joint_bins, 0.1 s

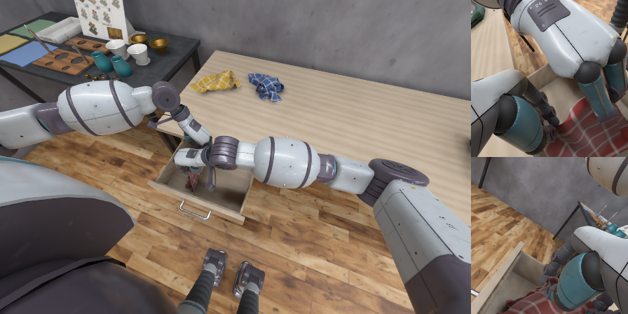R joints 79 16 -94 118 43 -45 17, 364 294 849, -1 23 -97, 0 97 23, 0, tips 17 52 151, 33 66 154, 5 69 154. L joints 48 72 -44 123 89 -66 -52, 469 300 851, -1 16 -99, 0 99 16, 0, tips 23 -52 151, 33 -68 154, 6 -65 152. Torso joints 484. Base. Head 20 60. Camera 176 23 1430, 47 17 -87, 34 -94 0

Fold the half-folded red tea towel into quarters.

133 122 130 127 133 121 131 0 128 128 128 128 128 128 128 128 128 128 134 132 128 139 129 122 0 128 128 128 128 128 128 128 128 128 128 128 128 128 128 128
